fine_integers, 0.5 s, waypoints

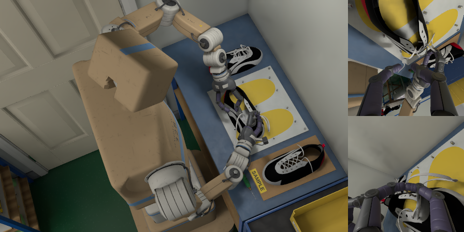R 449 23 92, 72 68 -14, 20 -40 -89, 0, tips 0 -7 130, 0 5 131. L 356 80 114, 3 -57 -82, 82 -45 35, 20, tips 0 19 146, 0 -17 146. Base. Camera 51 -580 1660, 5 43 -90, 92 -37 -12
44866,2331,9226,-17687,3346,-9285,0,0,-696,13036,0,466,13066,35573,7992,11367,22693,12004,-3434,1959,0,1873,14603,0,-1746,14646,0,0,0

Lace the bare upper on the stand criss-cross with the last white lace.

45008,3611,7551,-21475,2532,-7481,14,0,-108,12623,0,-483,12479,35570,7997,11371,22704,12014,-3440,2008,0,1899,14611,0,-1782,14657,12,1,-1
